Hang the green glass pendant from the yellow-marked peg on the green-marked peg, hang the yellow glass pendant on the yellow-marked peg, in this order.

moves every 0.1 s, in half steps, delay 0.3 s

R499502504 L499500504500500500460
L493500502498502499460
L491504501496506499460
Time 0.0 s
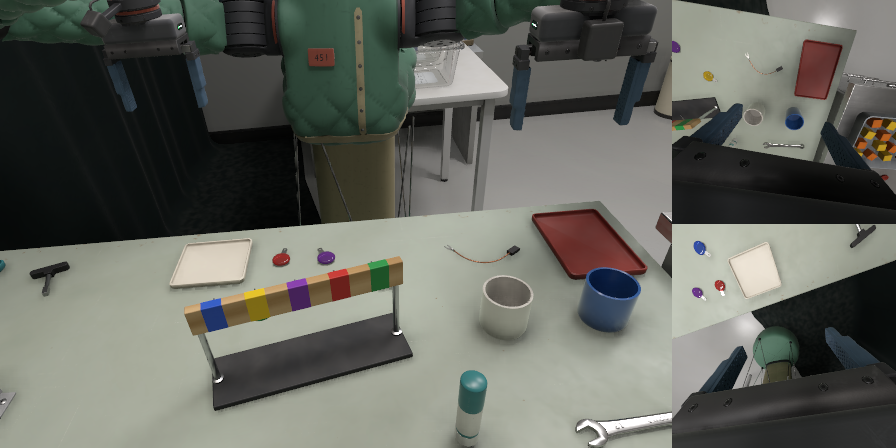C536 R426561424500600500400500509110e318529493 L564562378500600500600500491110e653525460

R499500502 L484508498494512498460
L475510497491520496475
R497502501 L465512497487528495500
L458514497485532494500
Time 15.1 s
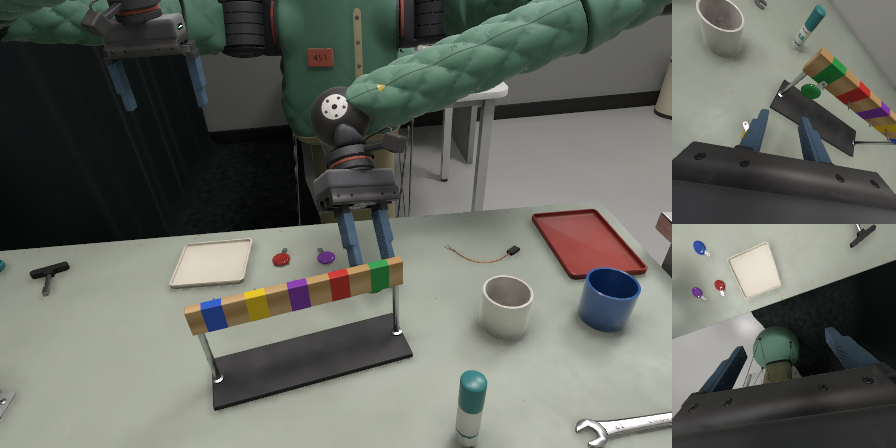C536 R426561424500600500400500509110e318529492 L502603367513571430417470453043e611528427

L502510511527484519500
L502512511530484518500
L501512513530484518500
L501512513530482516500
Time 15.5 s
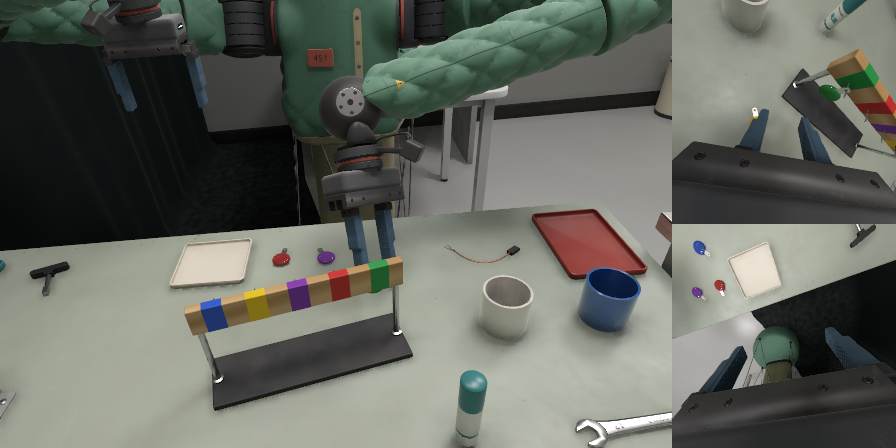C536 R426561424500600500400500509110e318529492 L504605369508585448428469438043e615531429

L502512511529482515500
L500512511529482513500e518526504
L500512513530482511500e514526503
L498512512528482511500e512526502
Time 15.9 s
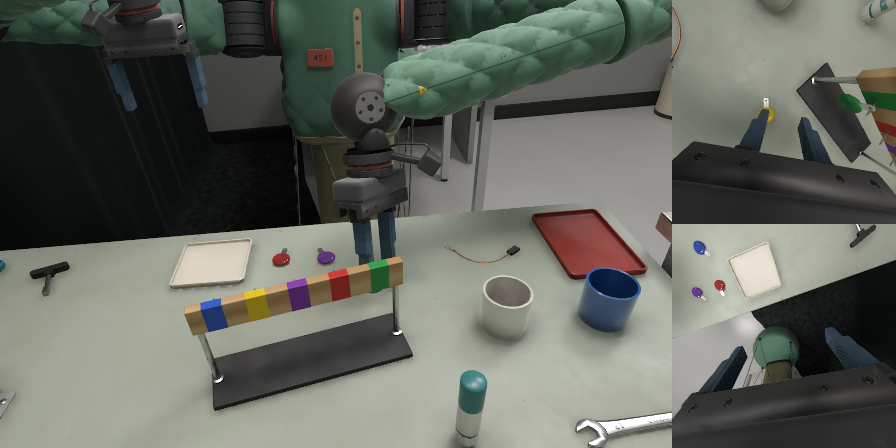C536 R426561424500600500400500509110e318529492 L504608372501596471442477422043e619538429

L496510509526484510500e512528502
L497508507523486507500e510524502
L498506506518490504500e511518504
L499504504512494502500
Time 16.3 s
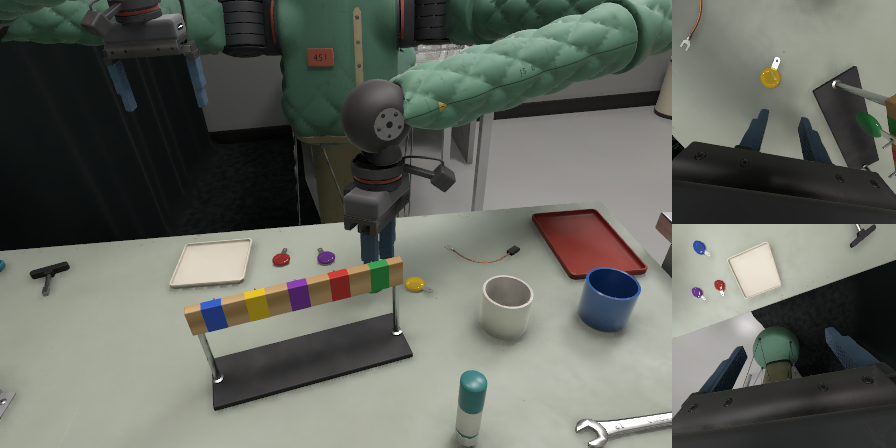C536 R426561424500600500400500509110e318529492 L505610374496599489453488413043e619540429

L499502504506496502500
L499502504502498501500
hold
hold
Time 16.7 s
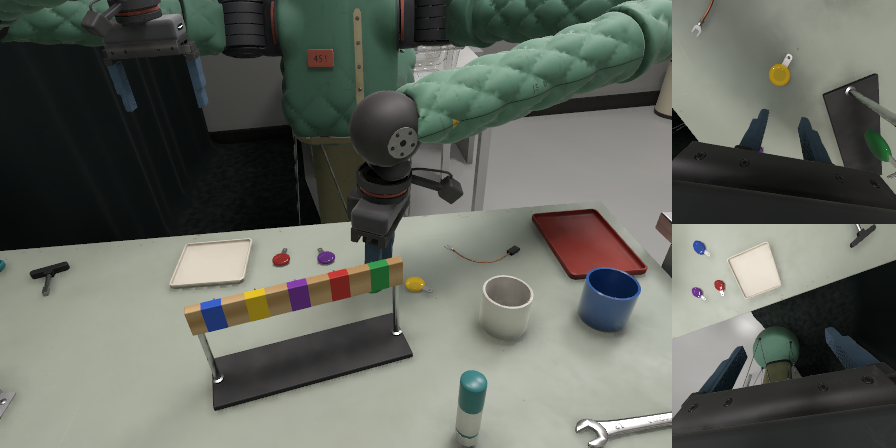C536 R426561424500600500400500509110e318529492 L505611374492600503460500408043e618543428

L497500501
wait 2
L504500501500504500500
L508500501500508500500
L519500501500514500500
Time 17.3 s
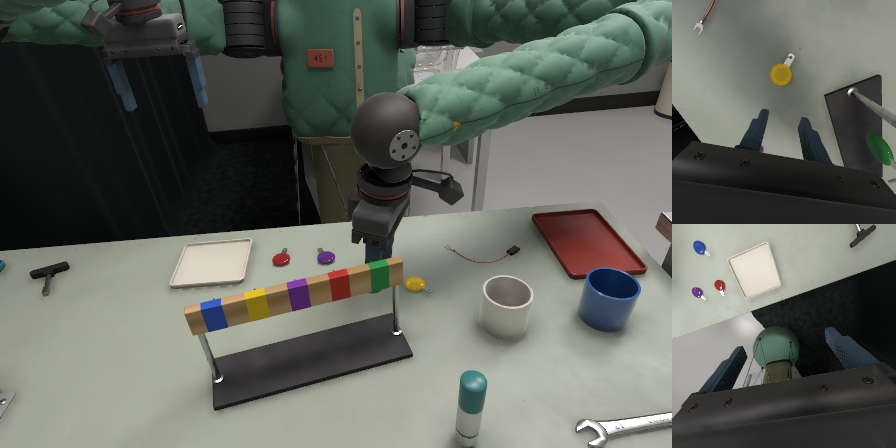C536 R426561424500600500400500509110e318529492 L505612374492600503461500408043e618543428

L528500500500520500500
L537502499500524500500
L539504499500528500500
L536516501500526500500
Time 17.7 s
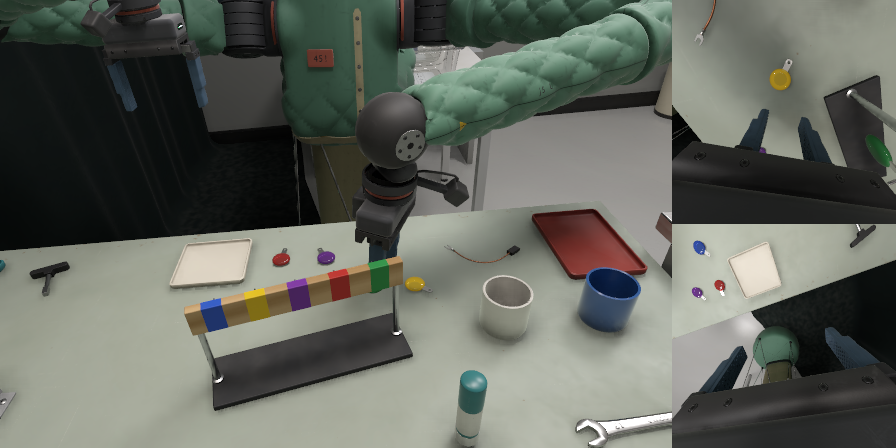C536 R426561424500600500400500509110e318529492 L507612374492600504455500411043e620544429

L528528500500520500500e527520514
R497502501 L515534499e518518509
L504528501500504500500
L499522504
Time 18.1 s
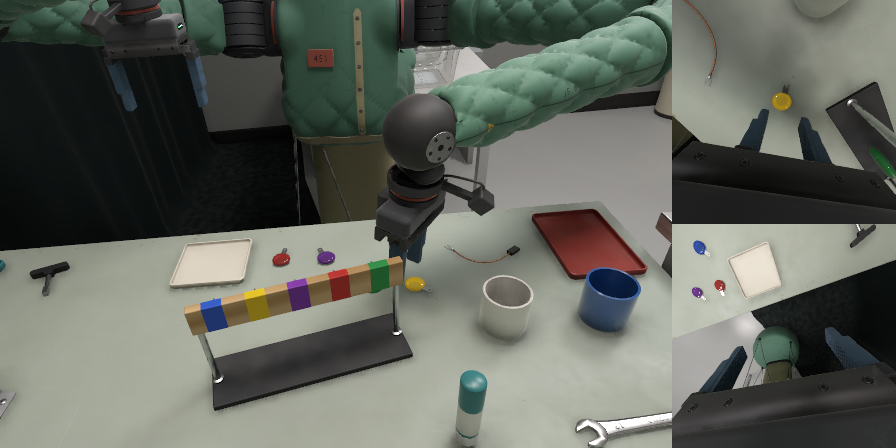C536 R426561424500600500400500509110e318529492 L515613374493600505439500421043e626546432

L497512501
L497504501
hold
L499500502498500499480
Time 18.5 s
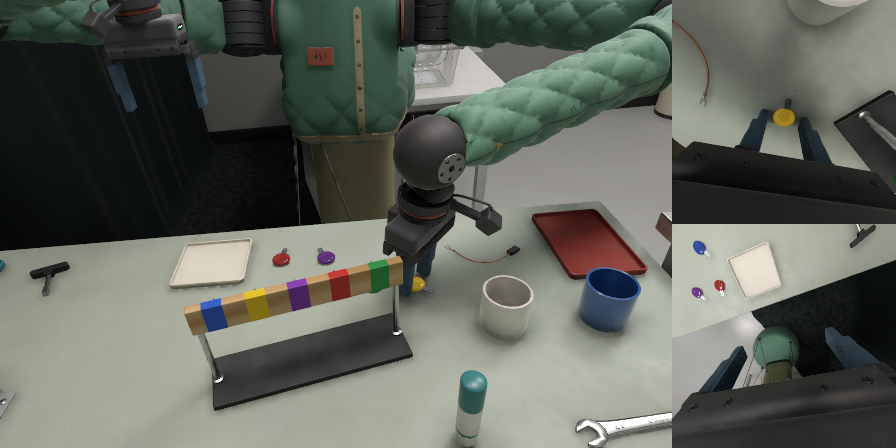C536 R426561424500600500400500509110e318529492 L517619374493600506435500424043e627548432

hold
hold
L497500503
hold
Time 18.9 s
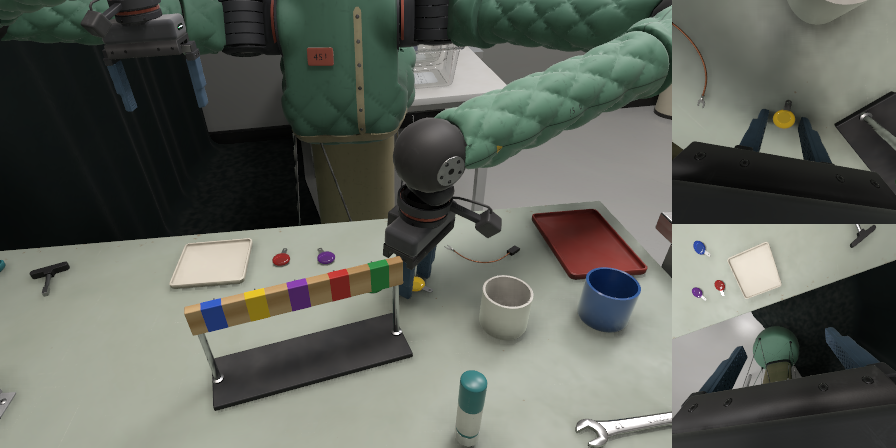C536 R426561424500600500400500509110e318529492 L517620373493600505435500424039e627549432

hold
L497500501501500498490
hold
hold
hold
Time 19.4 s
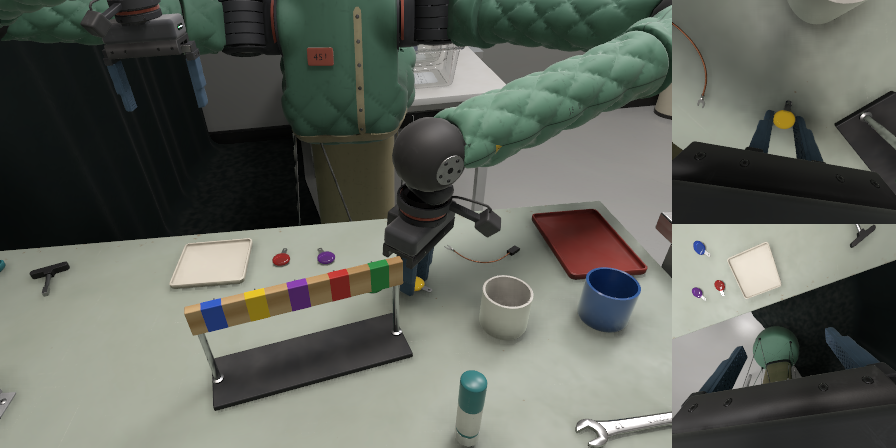C536 R426561424500600500400500509110e318529492 L517620373494600505435500424029e627548432

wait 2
L499490502
L497476501
L492458499490504498500
L485450494481508495500e509472510
